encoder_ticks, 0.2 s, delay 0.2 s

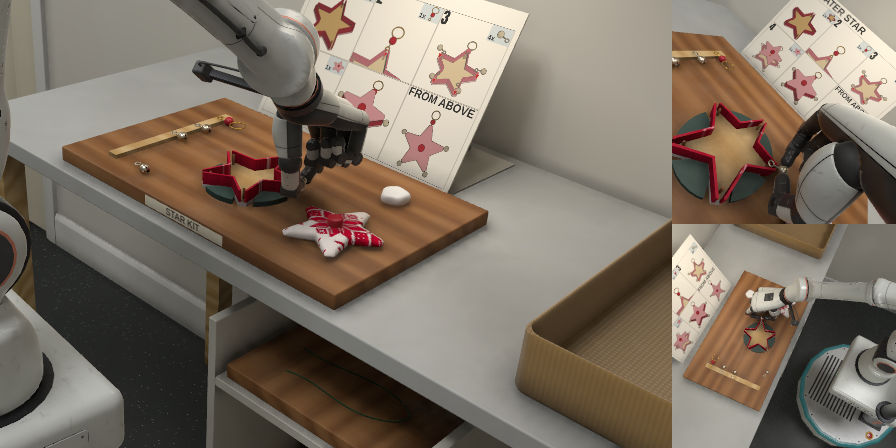R joints 0 3 126 46 23 -74, 593 77 41, 6 3 -100, 92 39 7, 1, tips 25 50 155, 26 82 156, 9 63 94, -14 59 84, -31 58 76. Torso joints 361. Camera -249 -832 656, 62 62 -47, 73 -67 8
2051,2087,3480,2573,2304,1205,1,25,50,155,26,82,156,9,63,94,-14,59,84,-31,58,76,361

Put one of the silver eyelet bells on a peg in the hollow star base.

2050,2092,3483,2594,2297,1188,0,25,52,153,26,80,155,9,62,95,-14,59,84,-30,57,77,361
